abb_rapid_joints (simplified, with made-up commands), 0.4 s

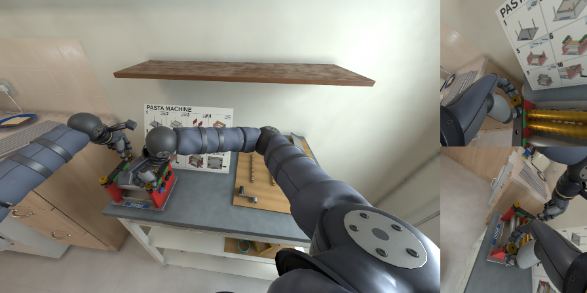R joints 77 31 -73 114 58 -77 44, 503 -15 140, 0 0 -100, 81 58 -1, 29, tips 15 24 124, 24 67 125, 6 68 126, -10 40 60, -21 40 54. L joints 84 13 -76 63 58 -68 37, 710 23 141, 0 0 -100, -97 25 0, 28, tips 13 -25 124, 23 -68 126, 6 -68 126, -10 -41 58, -22 -41 53. Torso joints 682. Base. Head -33 39. Camera 122 -47 545, 65 -43 -63, -55 -84 0
T_ROB_R: MoveAbsJ [77.0,31.2,-72.5,113.7,58.4,-77.5,44.2], v10, fine, tool0;
T_ROB_R: g_MoveTo 28.6;
T_ROB_R: Set_thumb [15.0,24.1,124.5];
T_ROB_R: Set_index [23.8,67.2,125.2];
T_ROB_R: Set_middle [6.3,68.3,125.7];
T_ROB_R: Set_ring [-9.6,40.2,59.6];
T_ROB_R: Set_little [-21.4,39.6,53.9];
T_ROB_L: MoveAbsJ [84.3,13.3,-76.5,63.2,58.4,-67.7,36.6], v10, fine, tool0;
T_ROB_L: g_MoveTo 28.1;
T_ROB_L: Set_thumb [13.4,-24.9,124.5];
T_ROB_L: Set_index [23.5,-68.4,126.3];
T_ROB_L: Set_middle [6.3,-67.5,125.6];
T_ROB_L: Set_ring [-9.8,-40.6,57.8];
T_ROB_L: Set_little [-22.2,-41.0,52.5];
Set_torso [682.0];
Set_base [0.0,0.0,0.0];
Set_head [-33.4,38.8];

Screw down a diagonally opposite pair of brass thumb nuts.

T_ROB_R: MoveAbsJ [76.9,32.3,-70.3,100.1,90.4,-68.3,-15.1], v150, fine, tool0;
T_ROB_R: g_MoveTo 26.2;
T_ROB_R: Set_thumb [14.9,26.4,124.3];
T_ROB_R: Set_index [23.8,67.6,125.2];
T_ROB_R: Set_middle [6.3,66.4,125.7];
T_ROB_R: Set_ring [-9.5,40.6,66.6];
T_ROB_R: Set_little [-21.1,39.0,59.9];
T_ROB_L: MoveAbsJ [86.6,0.9,-79.4,52.0,44.6,-88.7,77.7], v150, fine, tool0;
T_ROB_L: g_MoveTo 24.4;
T_ROB_L: Set_thumb [14.7,-27.8,124.5];
T_ROB_L: Set_index [23.5,-65.2,125.9];
T_ROB_L: Set_middle [6.3,-65.8,125.7];
T_ROB_L: Set_ring [-9.8,-40.5,66.0];
T_ROB_L: Set_little [-21.6,-38.5,60.0];
Set_base [0.1,0.0,0.0];
Set_head [-33.2,38.8];
